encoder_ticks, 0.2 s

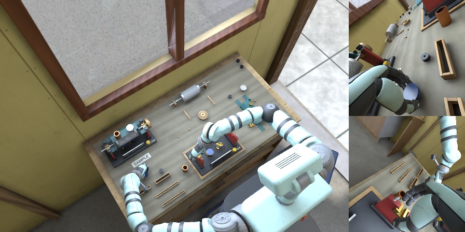R joints 75 23 -68 92 97 -74 10, 410 93 129, 1 -13 -99, -1 99 -13, 36, tips 13 15 104, 20 64 105, 5 63 105. L joints 50 71 -68 78 131 -42 -46, 512 360 29, 0 0 -100, -63 78 0, 29, tips 13 -18 104, 21 -61 105, 5 -60 105. Torso joints 277. Base. Camera 45 435 1609, 37 -22 -90, -55 -83 -3
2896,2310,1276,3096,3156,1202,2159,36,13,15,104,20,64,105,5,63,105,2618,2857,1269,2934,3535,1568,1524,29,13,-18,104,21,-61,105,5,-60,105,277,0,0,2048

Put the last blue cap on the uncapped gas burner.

2917,2323,1285,3111,3181,1187,2175,37,12,15,104,20,64,105,5,63,105,2651,2887,1244,2969,3545,1566,1546,15,14,-30,102,20,-54,104,5,-53,103,278,0,0,2048
